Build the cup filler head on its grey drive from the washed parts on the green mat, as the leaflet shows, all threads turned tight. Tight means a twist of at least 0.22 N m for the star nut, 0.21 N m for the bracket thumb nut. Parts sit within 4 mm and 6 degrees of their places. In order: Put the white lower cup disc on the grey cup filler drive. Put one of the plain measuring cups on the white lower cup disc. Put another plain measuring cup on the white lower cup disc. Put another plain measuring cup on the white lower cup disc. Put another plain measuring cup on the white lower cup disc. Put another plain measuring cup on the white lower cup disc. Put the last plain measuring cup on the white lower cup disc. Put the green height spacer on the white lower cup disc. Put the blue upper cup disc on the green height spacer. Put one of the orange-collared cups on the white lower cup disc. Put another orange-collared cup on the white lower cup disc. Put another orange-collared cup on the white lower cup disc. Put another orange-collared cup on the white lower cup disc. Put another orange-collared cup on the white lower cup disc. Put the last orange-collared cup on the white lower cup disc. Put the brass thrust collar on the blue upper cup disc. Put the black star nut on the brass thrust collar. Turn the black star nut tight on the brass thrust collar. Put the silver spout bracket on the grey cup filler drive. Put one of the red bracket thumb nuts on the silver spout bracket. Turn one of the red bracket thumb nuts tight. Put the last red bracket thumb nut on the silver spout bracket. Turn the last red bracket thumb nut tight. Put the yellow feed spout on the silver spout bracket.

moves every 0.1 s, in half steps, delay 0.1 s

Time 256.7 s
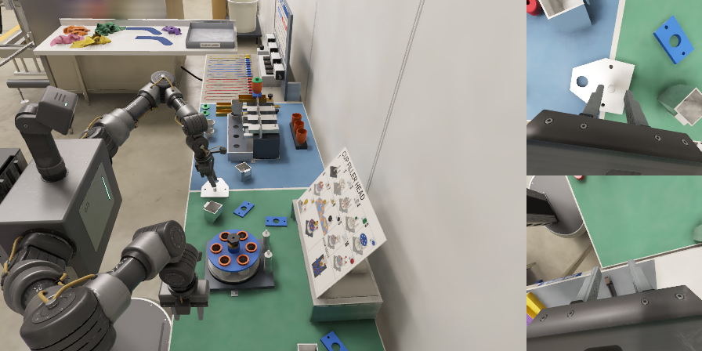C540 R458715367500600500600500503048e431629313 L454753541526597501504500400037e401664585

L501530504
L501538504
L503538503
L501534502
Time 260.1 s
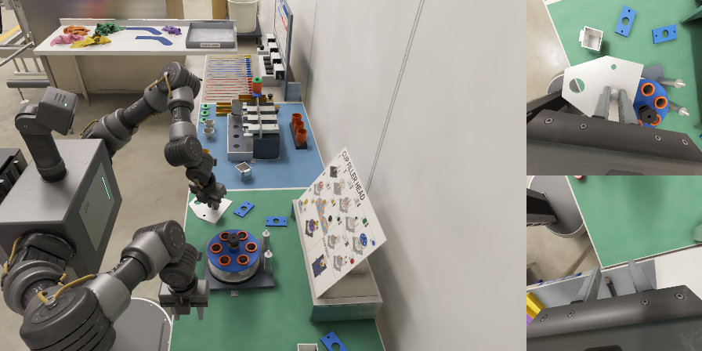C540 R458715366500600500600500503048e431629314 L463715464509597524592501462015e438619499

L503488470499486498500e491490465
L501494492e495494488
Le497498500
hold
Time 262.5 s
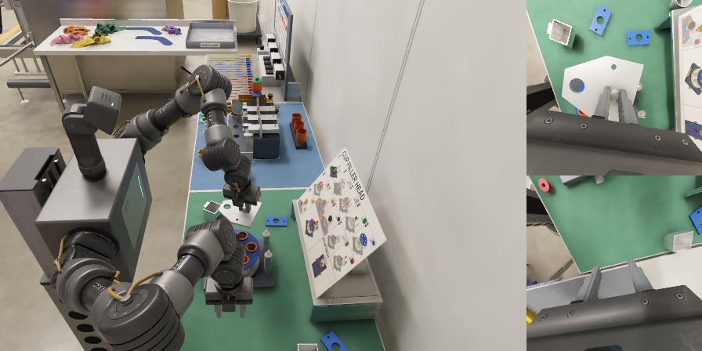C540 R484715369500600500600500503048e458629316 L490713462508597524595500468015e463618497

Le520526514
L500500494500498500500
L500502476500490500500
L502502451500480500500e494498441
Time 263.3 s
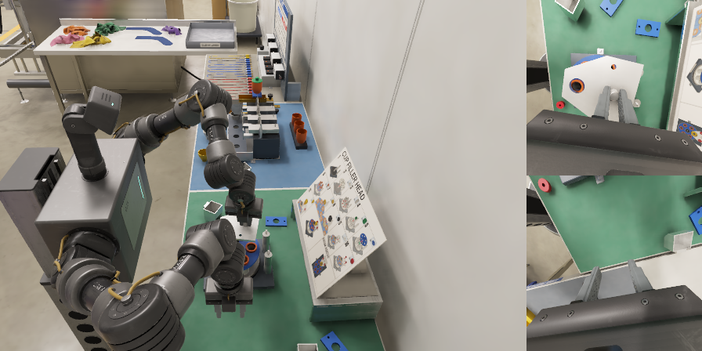C540 R484715368500600500600500503048e458629316 L491716443501597526600500495015e464625477

L504528444500476500500e503540442
L502526469499486498500e509536468
L501514489
L499504498500498500500
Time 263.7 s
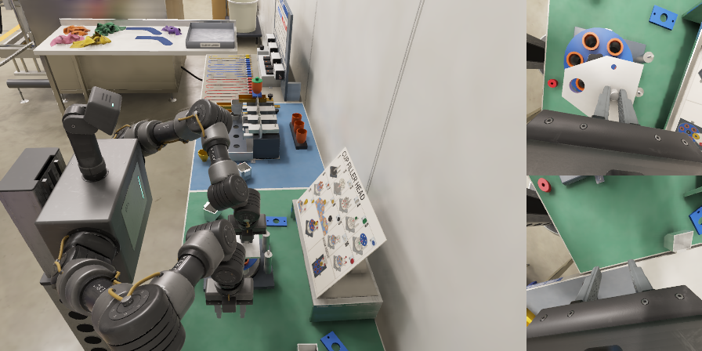C540 R484715368500600500600500503048e458629316 L492721435499597526600500507015e464631469

hold
hold
L520498514
L543500529e504500507
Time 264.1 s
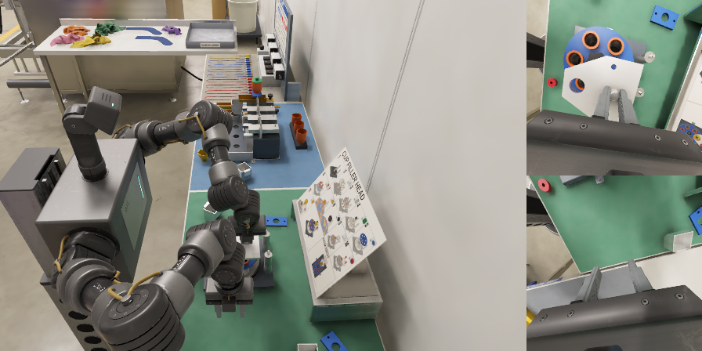C540 R484715369500600500600500503048e458629316 L492721435498597526600500507015e465632469

L562500541e506502510
L572502546e509510508
L572508546e512518508
L561516540
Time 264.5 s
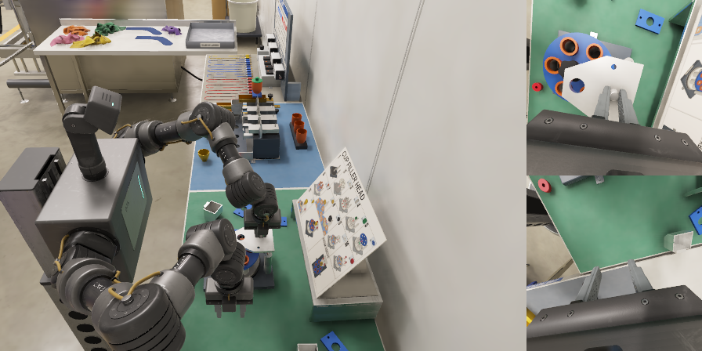C540 R484715369500600500600500503048e458629316 L507722444498597526600500507015e467634471

L537528524
L514534509
L500524500
hold
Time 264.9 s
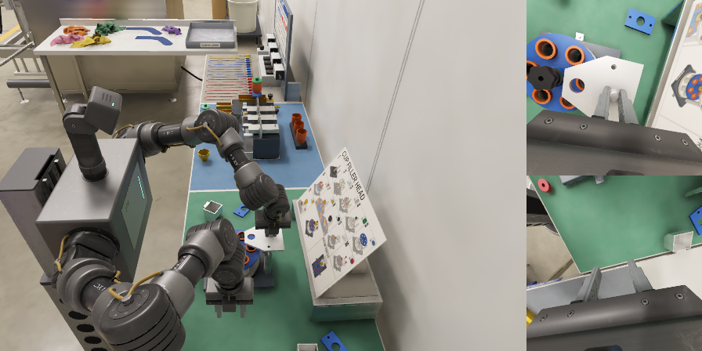C540 R484715369500600500600500503048e458629316 L512728447498597526600500507015e470639471

hold
hold
hold
L500500500
hold
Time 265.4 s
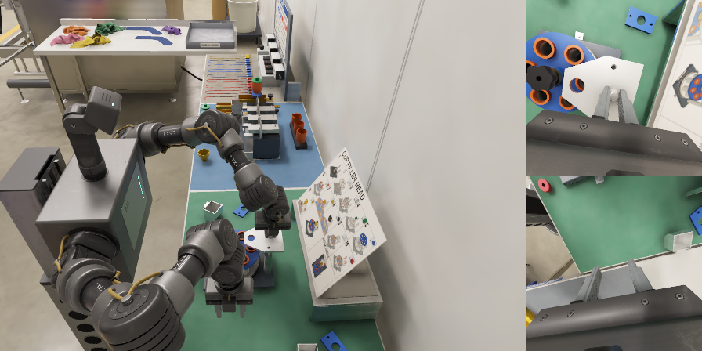C540 R484715369500600500600500503048e458629316 L512728447498597526600500507015e470639471

L498504501
L498506501
L498510501
L500510500
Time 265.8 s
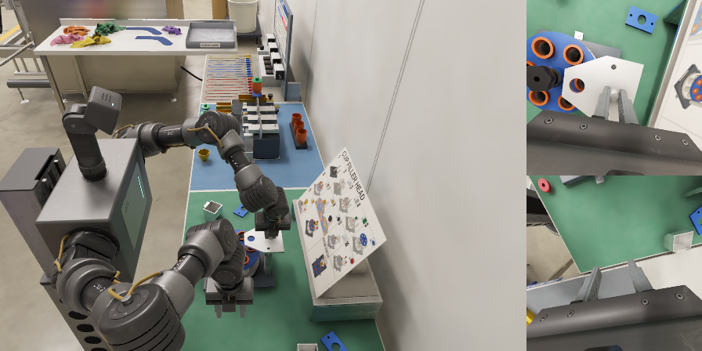C540 R484715369500600500600500503048e458629316 L512730447498597526600500507015e470640471

L500510500
L499510498
L497510500
L498510501
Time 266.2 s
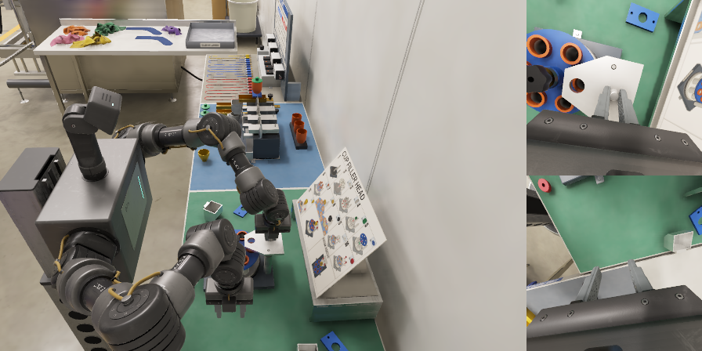C540 R484715369500600500600500503048e458629316 L512732447498597526600500507015e471641471

L500510500
L500510500
L500510500
L498504501500498500500
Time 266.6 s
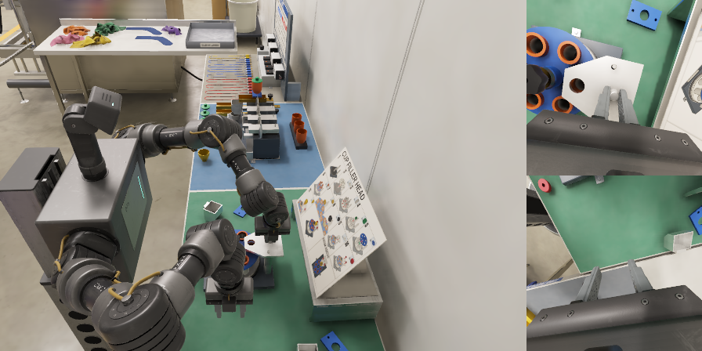C540 R484715369500600500600500503048e458629316 L512735447498597526600500507015e472643471

L498500501
hold
hold
L500500500500500500510
L500500500500500500508
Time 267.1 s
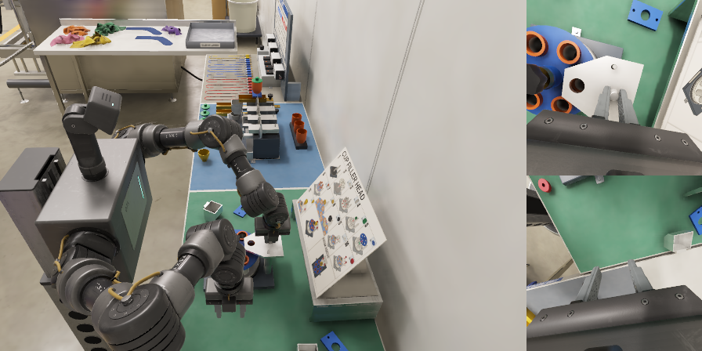C540 R484715369500600500600500503048e458629316 L512735447498597526600500508016e472644471

hold
hold
hold
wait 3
L498474504
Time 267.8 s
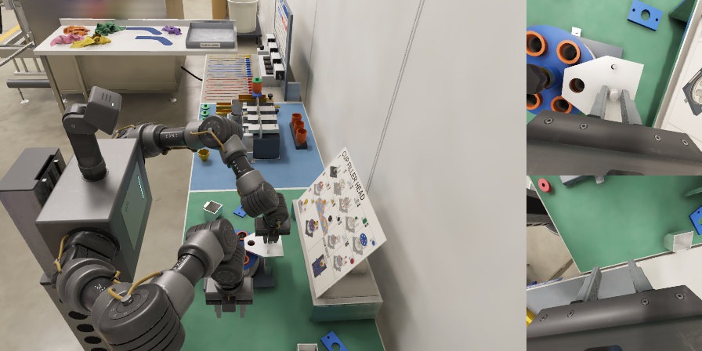C540 R484715369500600500600500503048e458629316 L512735447498597526600500508023e472644471

L496450514498500501528
L488452553497498500500
L478474593494496500500e508452613
L474498623494494500500e509462641
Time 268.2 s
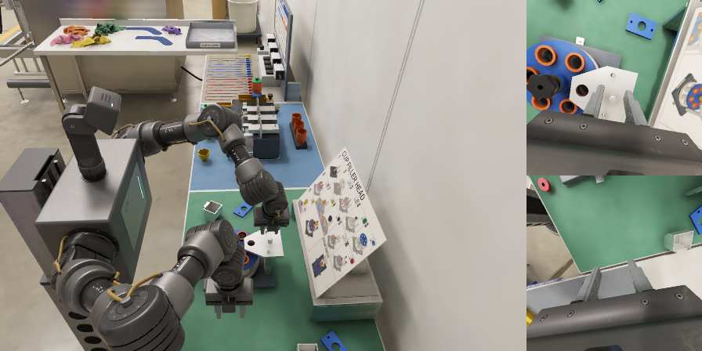C540 R484715368500600500600500503048e458630315 L509728457498597524600500509050e472636483

L472510630493492501500e504476645
L471518628493492501500e498490644
L471518626493494501500e489494637
L471516626494494500500
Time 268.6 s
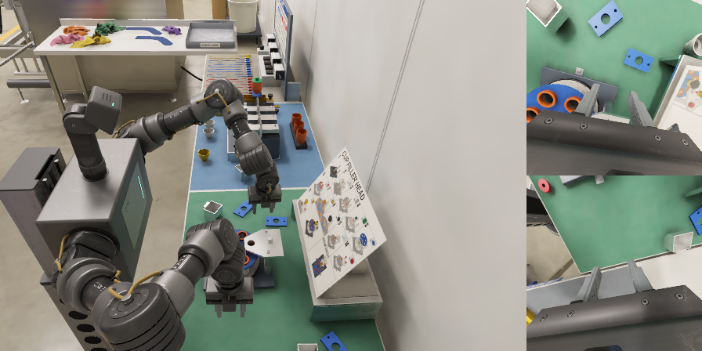C540 R484715369500600500600500503048e458630316 L504731483497598519599500514051e471632513

L470516627494492500500
L471518626493492498500e469524638
L473518627493492498500e461530635
L472518630494494500500e450526626
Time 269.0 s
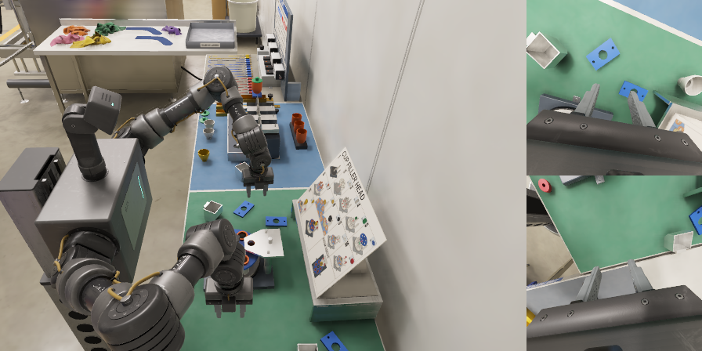C540 R484715369500600500600500503048e458629315 L498734508498599514598500519051e465636540

L471518628494494500500e441520612
L471516626494494500500e434532613
L471516626494492500500e430542609
L471518628493492498500
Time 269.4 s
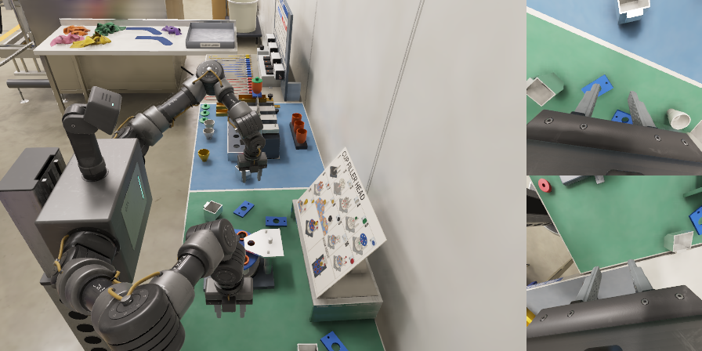C540 R484715369500600500600500503048e458630316 L493737531498599510597500523051e455640558

L473518627493492498500
L473518627496494498500
L473516624496494498500
L471516626496492498500
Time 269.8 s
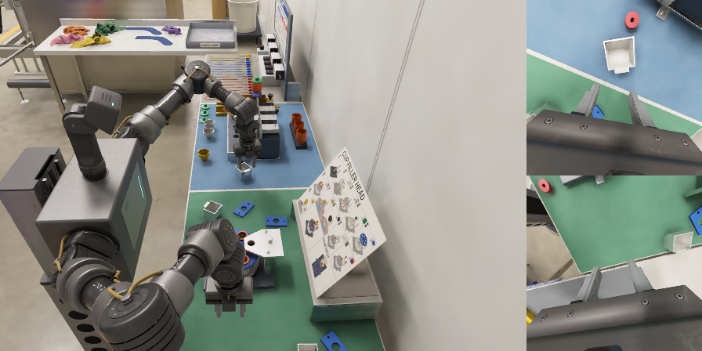C540 R484715369500600500600500503048e458629316 L486741560498600504596500528051e435650580

L473520624495492497500
L475538614495494497500
L480554596496496498500e467556529
L487560559e486554517
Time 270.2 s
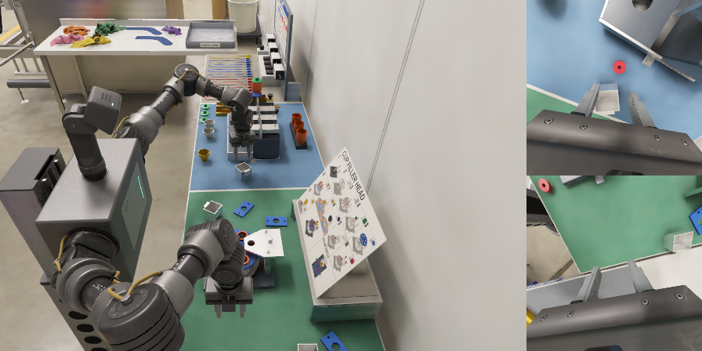C540 R484715369500600500600500503048e458629315 L481748583500600500595500532051e424659588

L497556524500498500500e499544508
L501534502
hold
hold
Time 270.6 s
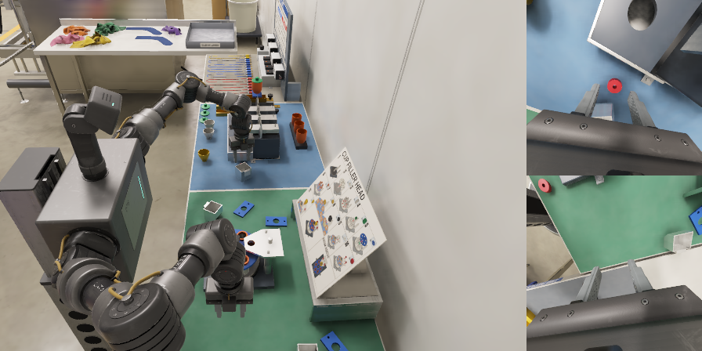C540 R484715369500600500600500503048e457629316 L481756586500600500594500533051e424664589

L500500500
hold
L500512500
L502528499
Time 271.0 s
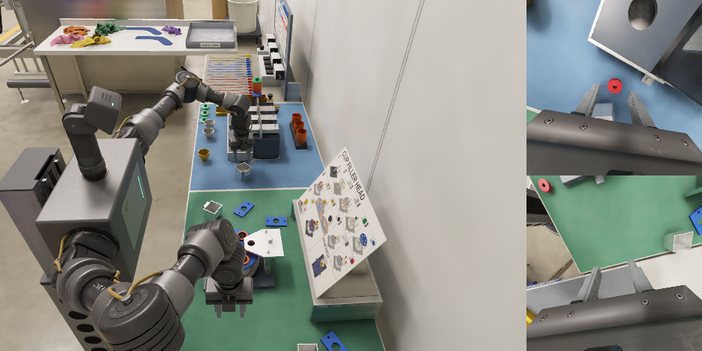C540 R484715369500600500600500503048e458629316 L481757586500600500594500533051e424665589

L502542499e510528499
L503546500e510532499
L501536502
L501516502
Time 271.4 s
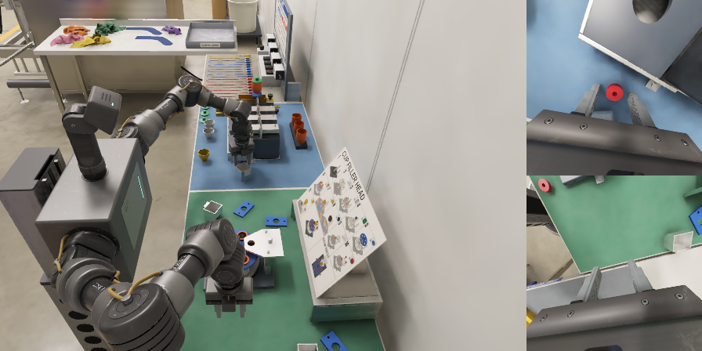C540 R484715369500600500600500503048e458629316 L481765586499600500594501533051e426670589

hold
hold
L499500498500500500460
L500500500500500500460
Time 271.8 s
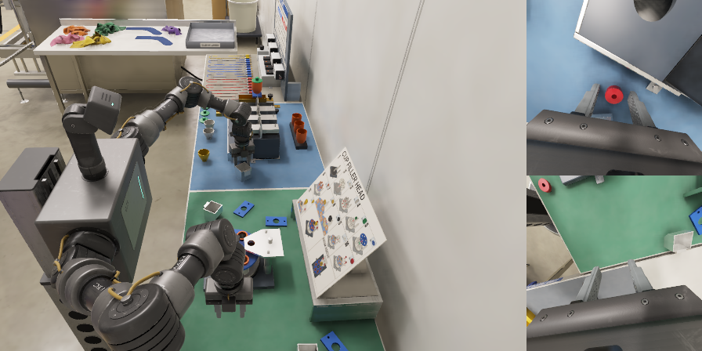C540 R484715369500600500600500503048e458629316 L481766586500600500594500533051e426670589

L500500500500500500460
L500500500500500500460
L500500500500500500471
hold
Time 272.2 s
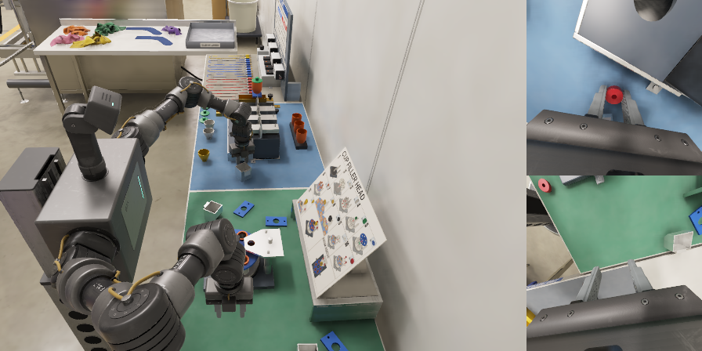C540 R484715369500600500600500503048e458629316 L481766586500600500594500533027e426670589

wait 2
L499474498
L500444497
L502408493500498500500
L503388482500496500500
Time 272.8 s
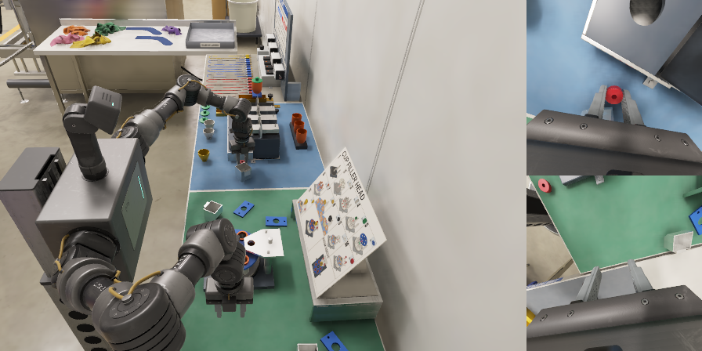C540 R484715369500600500600500503048e458629316 L481756586500600500594500534027e424666589

L509390452500488500500e504444489
L517412422501480502500e521438479
L523440395501474502500e540448470
L525466380498470501500e552454463
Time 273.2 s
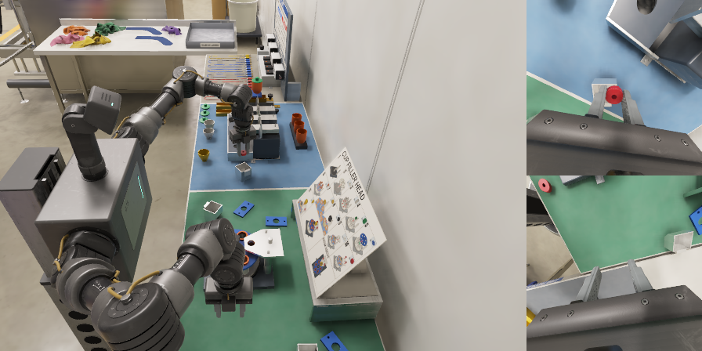C540 R484715369500600500600500503048e458629316 L484737572501600501589499545027e427656586

L526484374498466501500e558460457
L526488371498466501500e564466452
L526488371498466501500e567478449
L526488371497468500500e568478444
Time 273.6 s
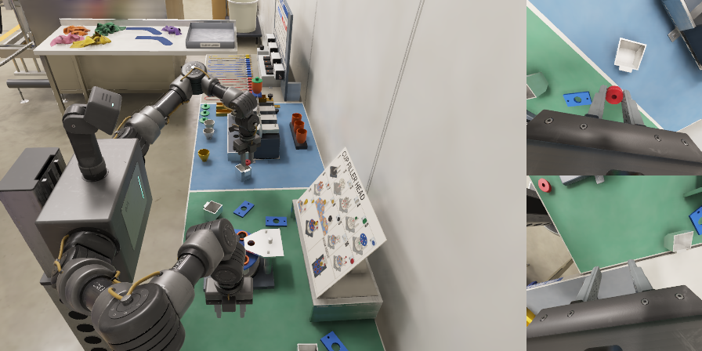C540 R484715369500600500600500503048e458629316 L490734547500600501576499565027e440649577

L526490371497468500500
L526488371499466498500e569468424
L525488373500466500500e567466415
L525488373500468500500e566474411
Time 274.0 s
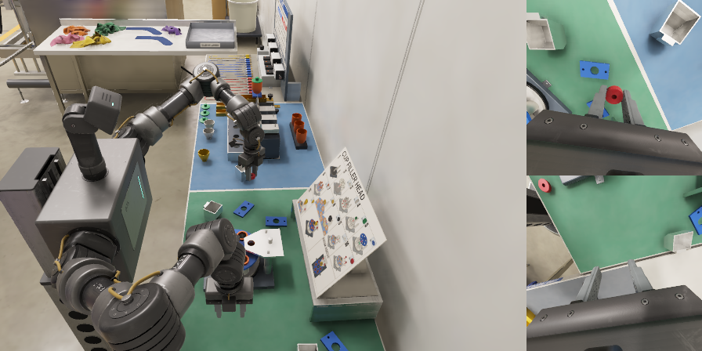C540 R484715369500600500600500503048e458629316 L494732524500600501561499579027e450645566

L526488371498468501500e563488411
L527488373497466500500e559492406
L527488373499466498500e554494403
L526488374499466498500e548496397
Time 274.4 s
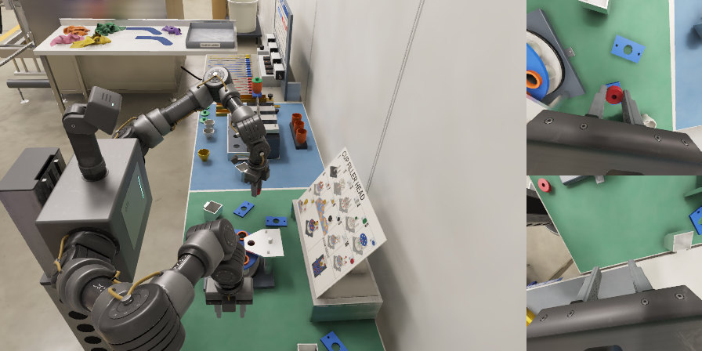C540 R484715369500600500600500503048e458629316 L501730495500600500539500592027e466641542

L524488376500468500500e543500394
L526490374500468500500e537502391
L524494378500468500500e532506390
L522502391499470498500e525512401
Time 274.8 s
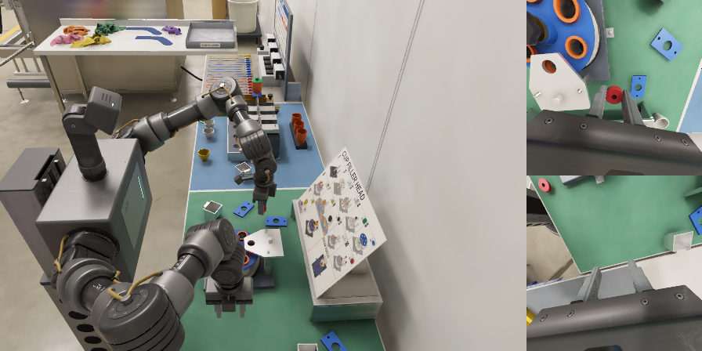C540 R484715369500600500600500503048e458629316 L506728470499600501517499599027e474641520

L516514417499478498500e519520425
L511524448499488498500e513520451
L504518478499494498500
hold
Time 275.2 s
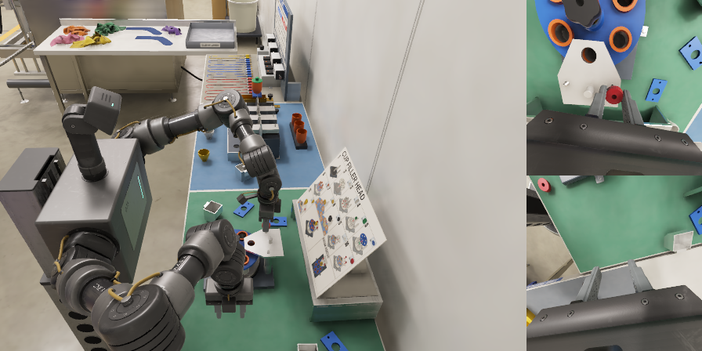C540 R484715368500600500600500503048e458629316 L508731458500600500506500600027e477644509

L500500500
hold
hold
L500502500
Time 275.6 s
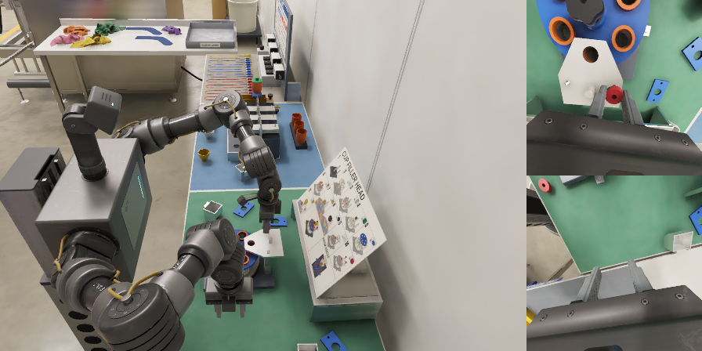C540 R484715369500600500600500503048e458629316 L508731458500600500505500600027e477644508

hold
L498504501500508500500
L500506500500524500500
L500508500500536500500
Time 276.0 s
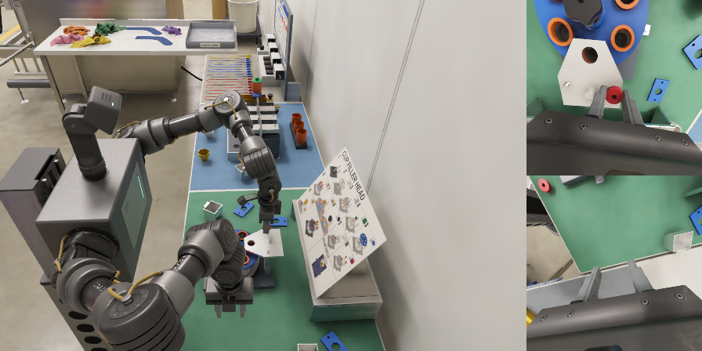C540 R484715369500600500600500503048e458629316 L508732458500600500512500599027e477645508

L500508500500540500500
L498508501500540500500
L500506500500538500500
L500506500500538500500
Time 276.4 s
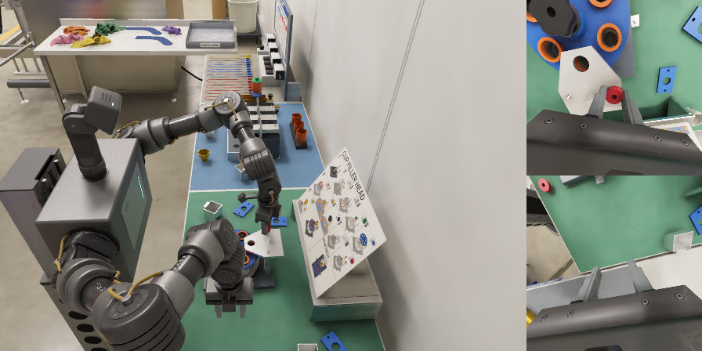C540 R484715369500600500600500503048e458629316 L508734458500600500539500592027e477645508

L500506500500540500500
L500506500500532500500
hold
hold
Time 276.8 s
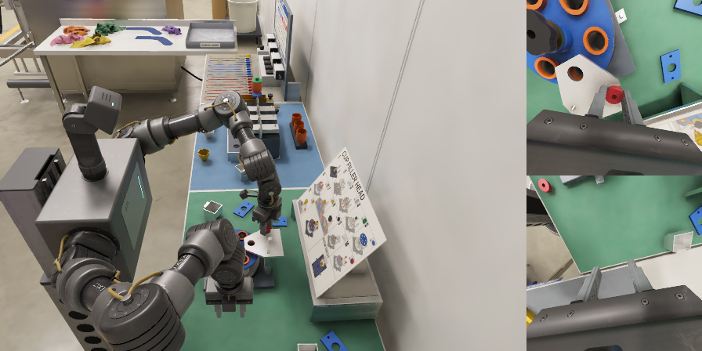C540 R484715369500600500600500503048e458629316 L508734458500600500557500582027e477644507

hold
L499502498500548500500e495486491
L499502498500596500500
L499502498500622500500
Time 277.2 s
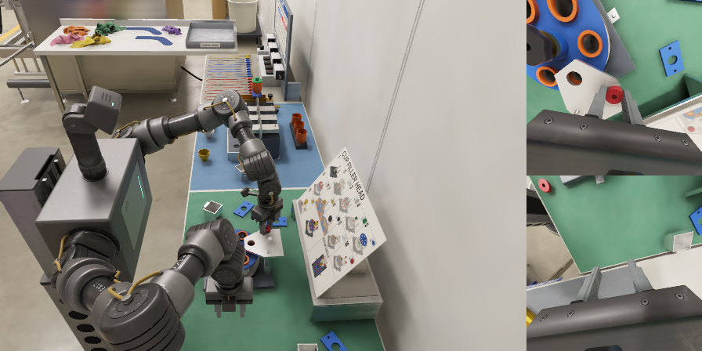C540 R484715369500600500600500503048e458629316 L508734458500600500573500568027e477643507

L499502498500624500500e488472484
L499502498500626500500
L499502498500626500500
L499502498500624500500e489476481
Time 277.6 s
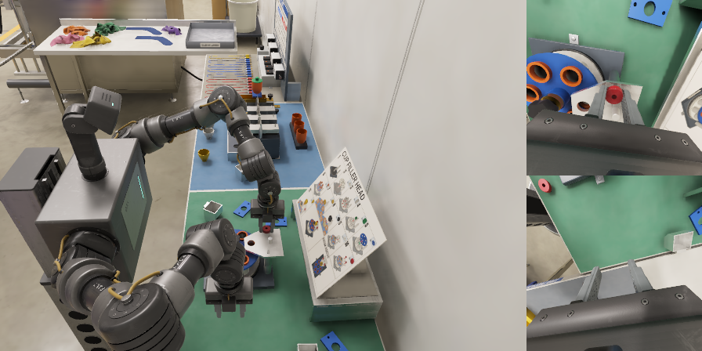C540 R484715369500600500600500503048e458629316 L508735458500600500597500477027e474637503

L499502498500624500500e494486487
L499502498500626500500
L499502498500624500500e500500497
L499502498500624500500e503506503
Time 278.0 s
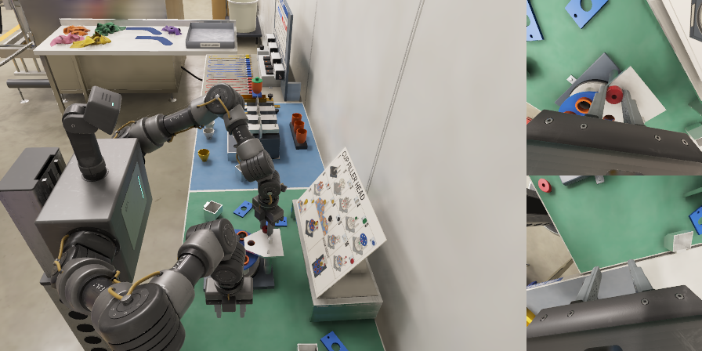C540 R484715369500600500600500503048e458629316 L509735458500600500545500411027e473634501

L499502498500622500500
L499502498500624500500e500500500
L499502498500626500500e500500500
L499502498500624500500e501504502
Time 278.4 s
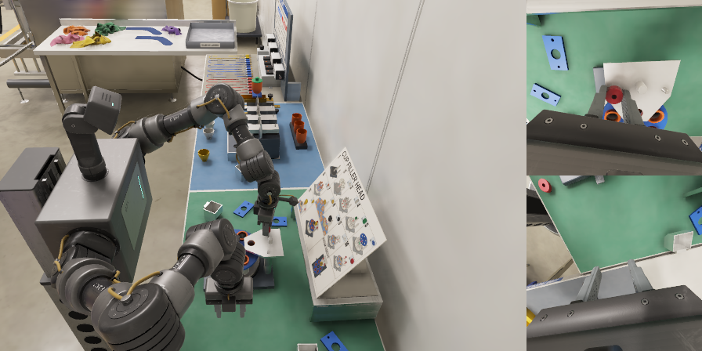C540 R484715369500600500600500503048e458629316 L509735458500600500460500408027e473634501

L499502498500624500500e503506503
L499502498500622500500
L499502498500624500500e502502499
L499502498501624502500e501502502
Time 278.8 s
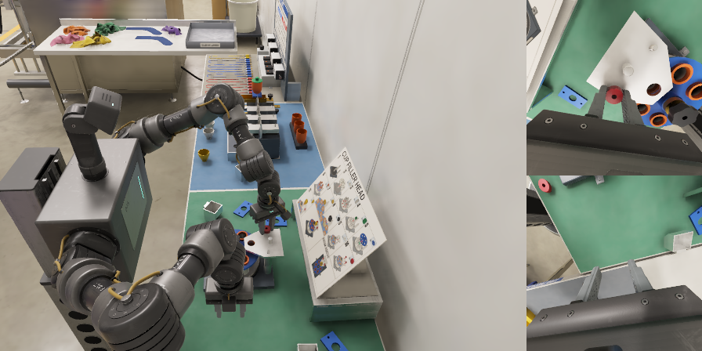C540 R484715369500600500600500503048e457629316 L508735458500600500404500471027e473634501

L499502498500624500500e502502499
L499502498500626500500e501502502
L499502498500624500500
L500502500500624500500
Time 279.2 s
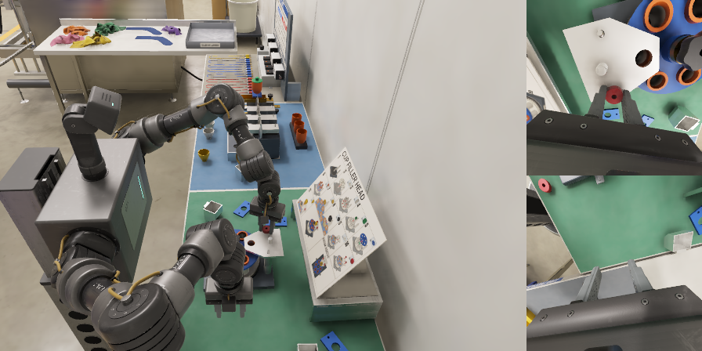C540 R484715369500600500600500503048e458629316 L508735458500600500411500545027e473634501

L500502500500614500500
L500502500500574500500
L500502500500530500500
hold
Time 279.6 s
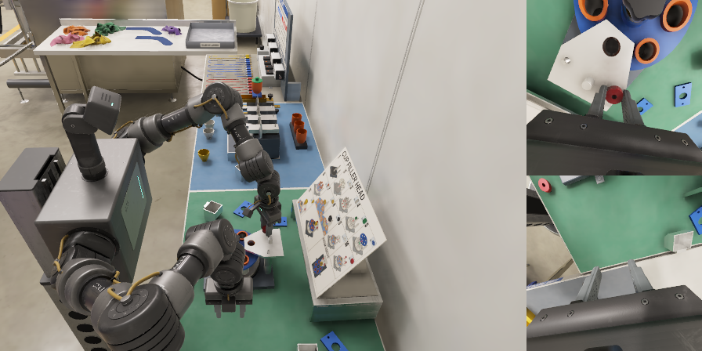C540 R484715369500600500600500503048e458629316 L508735458500600500456500590027e471631499

hold
hold
L500502500500500500511
hold
hold
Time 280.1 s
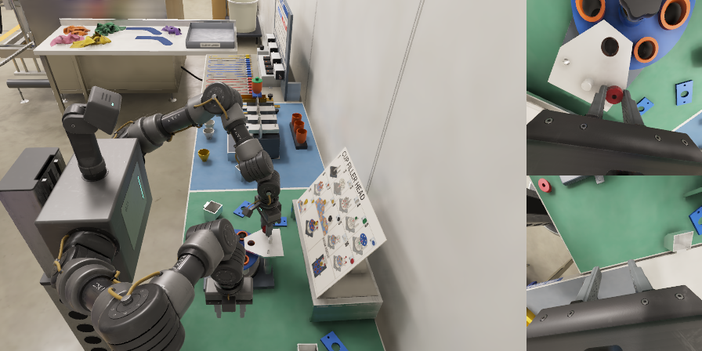C540 R484715369500600500600500503048e458629316 L508735458500600500457500590038e471631498

L500500500
L500500500500474500500
L500500500500430500500
L500500500500394500500
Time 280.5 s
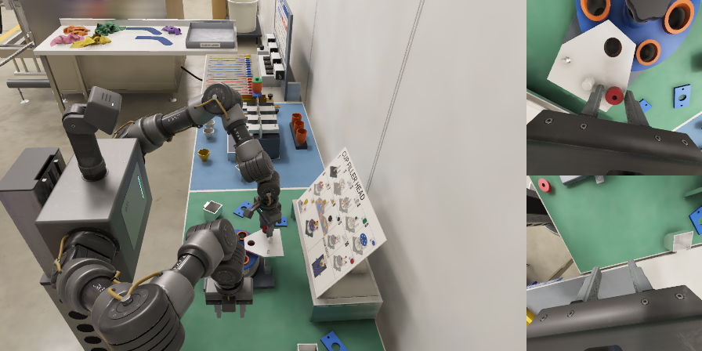C540 R484715369500600500600500503048e458629316 L508735457500600500439500579038e472632499

L500500500500382500500
L498500501500380500500
L498500501500380500500
L500500500500382500500
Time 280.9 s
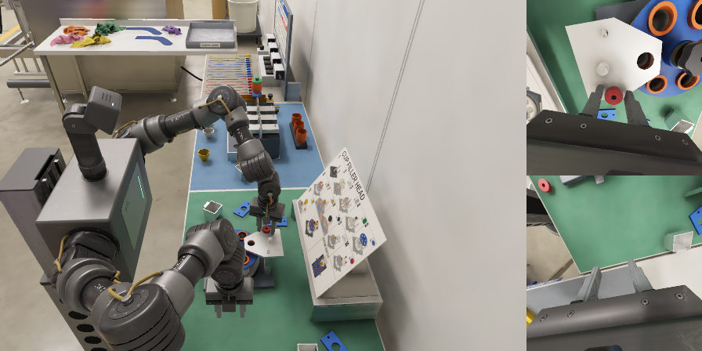C540 R484715369500600500600500503048e458629316 L508735458500600500402500518038e474636503

L500500500500382500500
L501500502502380499500
L500500500500380500500e509522508
L500500500500380500500
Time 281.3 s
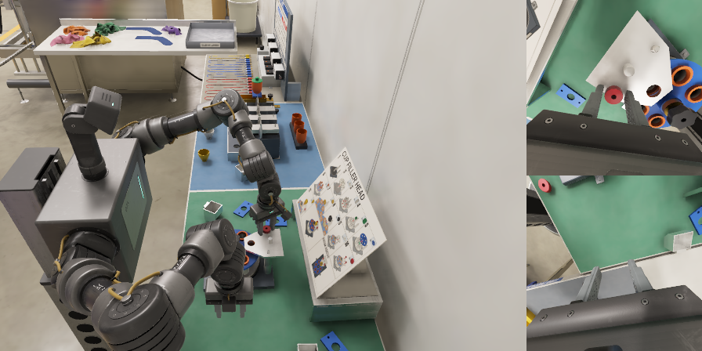C540 R484715369500600500600500503048e458629316 L508735458500600500427500432038e477643506

L500500500500380500500
L500500500500380500500e505516503
L500500500500380500500e502504499
L497500500500382500500e500500497
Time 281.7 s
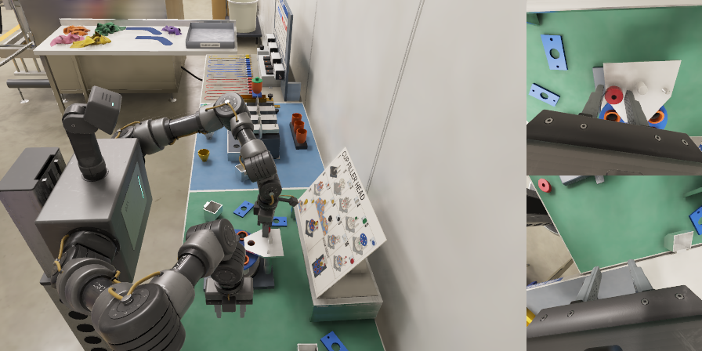C540 R484715369500600500600500503048e458629316 L509735458500600500492500400038e478646508

L497500500500380500500e500500497
L500500500500380500500e500500497
L501498502500380500500e500498497
L500500500500382500500e500500497
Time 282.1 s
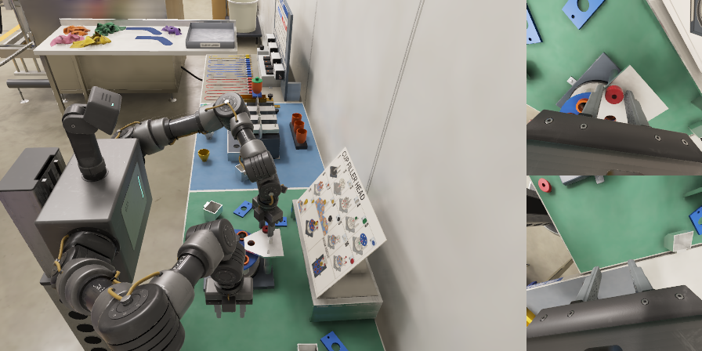C540 R484715369500600500600500503048e458629316 L508735458500600500576500435038e478646508

L500500500500382500500e500500500
L499500498500380500500e500502500
L500498500500380500500e500500500
L498500501500380500500e500500500
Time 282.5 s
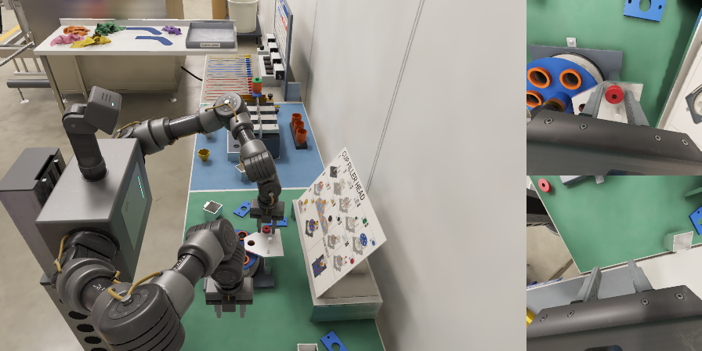C540 R484715369500600500600500503048e458629316 L508735457500600500599500513038e478646508

L498500501500382500500e500498500
L500500500500380500500e500500500
L500500500498380501500e500500500
L500500500498406501462
